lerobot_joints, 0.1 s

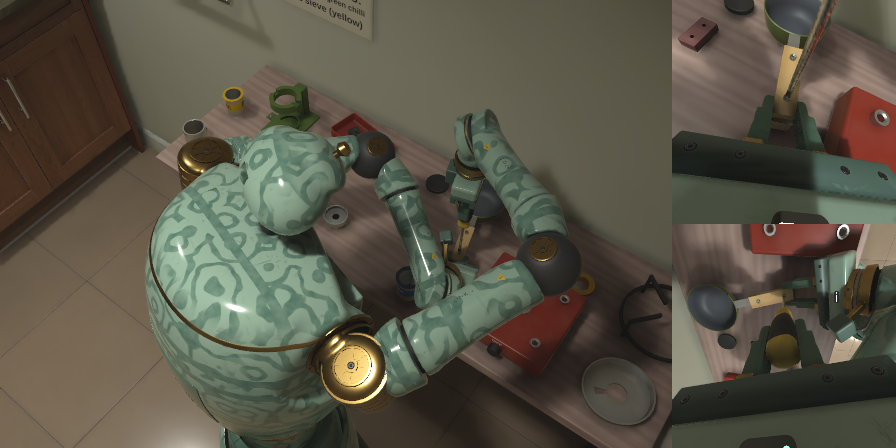R joints 118 15 -102 92 -102 100 100, 466 -28 217, 1 0 -100, -84 -55 -1, 28. L joints 90 -15 -115 87 101 -137 11, 457 -36 53, 67 43 -60, 54 -84 0, 25. Torso joints 328. Base. Camera -176 -598 1308, 31 51 -81, 83 -56 -4
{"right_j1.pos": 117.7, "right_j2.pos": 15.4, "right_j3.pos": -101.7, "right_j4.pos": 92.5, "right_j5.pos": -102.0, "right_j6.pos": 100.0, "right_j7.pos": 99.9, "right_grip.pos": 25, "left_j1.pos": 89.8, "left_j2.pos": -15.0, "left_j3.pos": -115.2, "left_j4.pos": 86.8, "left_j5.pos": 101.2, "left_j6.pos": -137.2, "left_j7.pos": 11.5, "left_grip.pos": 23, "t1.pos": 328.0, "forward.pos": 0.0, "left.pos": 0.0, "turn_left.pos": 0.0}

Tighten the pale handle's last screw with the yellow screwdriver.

{"right_j1.pos": 118.6, "right_j2.pos": 15.5, "right_j3.pos": -102.8, "right_j4.pos": 92.7, "right_j5.pos": -100.3, "right_j6.pos": 98.6, "right_j7.pos": 71.6, "right_grip.pos": 0, "left_j1.pos": 89.8, "left_j2.pos": -15.0, "left_j3.pos": -115.2, "left_j4.pos": 86.6, "left_j5.pos": 101.3, "left_j6.pos": -137.2, "left_j7.pos": 11.3, "left_grip.pos": 0, "t1.pos": 328.0, "forward.pos": 0.0, "left.pos": 0.0, "turn_left.pos": 0.0}
